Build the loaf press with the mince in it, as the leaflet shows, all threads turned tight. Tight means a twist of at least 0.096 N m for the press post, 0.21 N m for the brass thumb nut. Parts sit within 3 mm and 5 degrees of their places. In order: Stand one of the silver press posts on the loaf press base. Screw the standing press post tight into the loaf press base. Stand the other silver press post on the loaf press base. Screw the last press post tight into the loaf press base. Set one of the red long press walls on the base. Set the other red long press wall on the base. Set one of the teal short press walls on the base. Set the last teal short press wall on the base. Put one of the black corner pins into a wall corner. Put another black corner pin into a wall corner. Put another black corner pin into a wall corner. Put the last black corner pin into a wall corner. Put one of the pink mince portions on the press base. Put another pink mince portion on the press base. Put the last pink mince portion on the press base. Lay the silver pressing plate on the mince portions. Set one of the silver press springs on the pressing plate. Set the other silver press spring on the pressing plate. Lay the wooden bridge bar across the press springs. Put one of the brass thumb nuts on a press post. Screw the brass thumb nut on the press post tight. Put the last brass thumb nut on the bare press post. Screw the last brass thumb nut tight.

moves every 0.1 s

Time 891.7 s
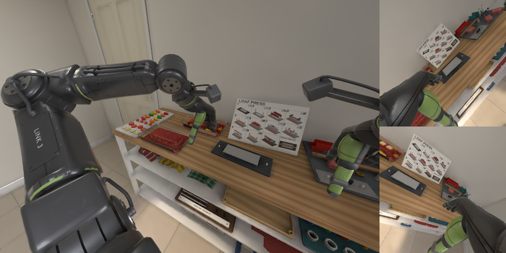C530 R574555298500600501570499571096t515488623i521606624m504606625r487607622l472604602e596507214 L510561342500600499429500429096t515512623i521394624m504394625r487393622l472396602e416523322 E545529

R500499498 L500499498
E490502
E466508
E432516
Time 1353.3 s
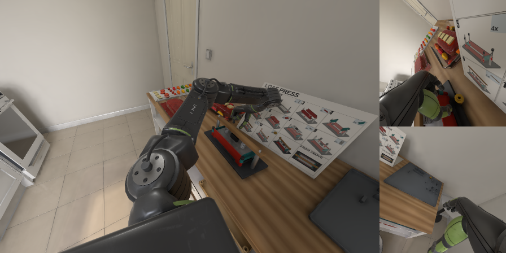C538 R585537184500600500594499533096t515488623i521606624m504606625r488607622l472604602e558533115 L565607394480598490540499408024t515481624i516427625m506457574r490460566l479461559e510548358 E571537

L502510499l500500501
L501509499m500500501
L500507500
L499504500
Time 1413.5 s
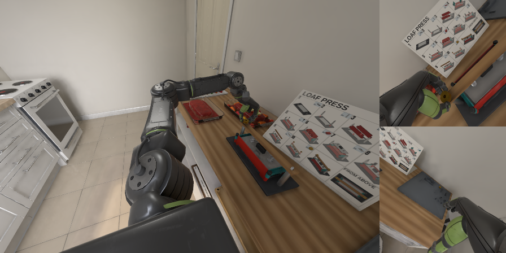C538 R585537184501600500594499533096t515488623i521606624m504606625r488607622l472604602e559533115 L570592385500600500400500494022t515473624i524436626m506436625r490459557l478459551e476552362 E571537

L499501499500547501500i498509497r500498499l500499500
L500501499500544501500
L500501499500538501500
L499501499500525501500
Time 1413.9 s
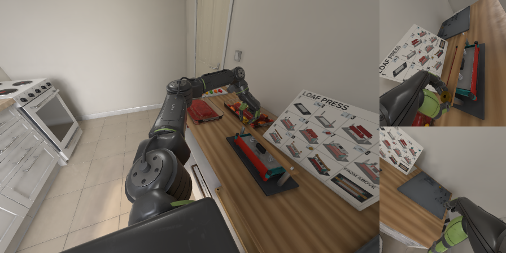C538 R585537184501600500594499533096t515488623i521606624m504606625r488607622l472604602e558533115 L570592385501600500417501556022t515473624i524436625m506437625r490457556l478458551e491550362 E571537

L499501499500511501500
hold
hold
Li498508498m500506498
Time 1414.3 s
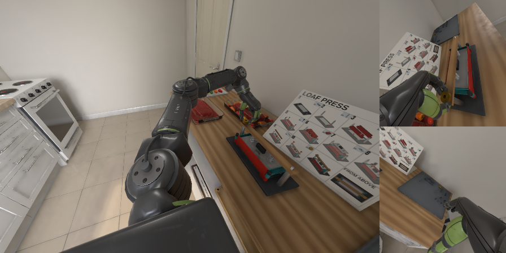C538 R585537184501600500594499533096t515488623i521606624m504606625r488607622l472604602e558533115 L571592384501600500427501568022t515473624i524436625m506437625r490457556l478458551e494550362 E571537

L499501499501499502500t500492498i499504499m500503499
L499500499501498502500t500501500i501500500m500499500
L499500499500497501500t500502500i500498500m500498500
L498501500500494501500t500504500i500496500m500496500
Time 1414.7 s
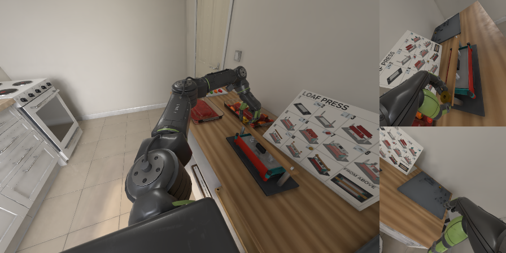C538 R585537184500600500594499533096t515488623i521606624m504606625r488607622l472604602e558533115 L570592384500600500425500566025t515475624i524435625m506435625r490457556l478458551e493550362 E571537

L498500500500483500500t500505500i500492500m500492500r500502502l500501502
L499499500501471500500t500504500i500494500m500492500r500501504l500501503e468500501
L499498499501462499500t500501500m500495500r500502507l501502505
L499497498501458499500m500499500l501501503
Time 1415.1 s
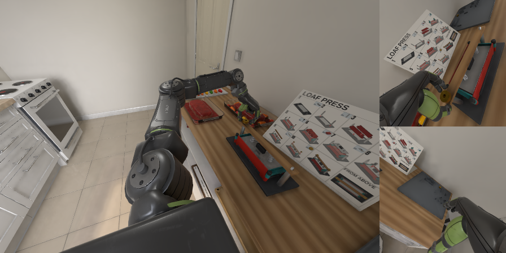C538 R585537184500600500594499533096t515488623i521606624m504606625r488607622l472604602e558533114 L570593385499600500403499525037t515479624i524428625m506427625r490459561l478460555e482551362 E571537

L499498498500457499500r500500504l501502504
L500498499500457499500r500500502
L500498499500456499500r500500502l501501503
L500498499500456499500l500500502
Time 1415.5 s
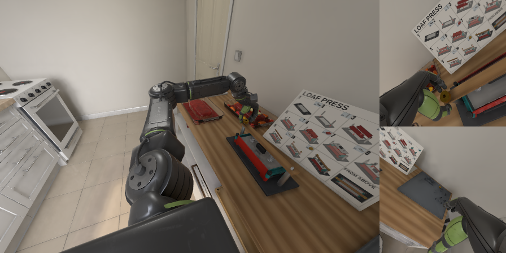C538 R585537184501600500594499533096t515488623i521606624m504606625r488607622l472604602e559533114 L570593384500600500408500462036t515479624i524428625m506428625r490459565l479461558e473553362 E571537

L500498499500455499500r500501501
L500498499500453500500r500501501e517488501
L500499499500450500500
L501498499501447500500e536479499
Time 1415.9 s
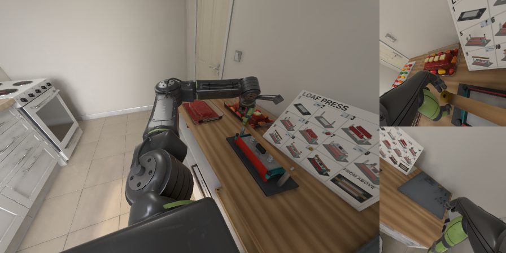C538 R585537184501600500594499533096t515488623i521606624m504606625r488607622l472604602e559533114 L570593384500600499455499411036t515479624i524428625m506428625r490460566l478461559e479550362 E571537

L500499499501444500500
L500498499501443500500
L500499499500443500500e552485490
L500499499500443500500
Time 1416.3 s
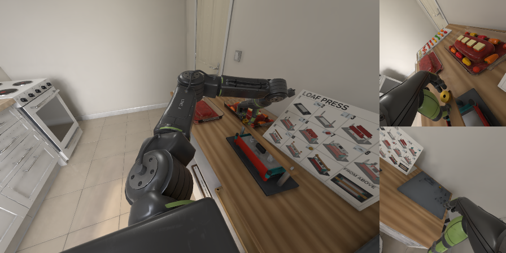C538 R585537184501600500594499533096t515488623i521606624m504606625r488607622l472604602e558533115 L570592384501600500536500407036t515479624i524428625m506428625r490460566l478461559e499542360 E571537

L499499499500443500500e551495485
L499499499500448500500t500496500i500505500m500505500
L499499499500457500500e536497484
L499500499500470500500t500496500i500505500m500505500e526494486
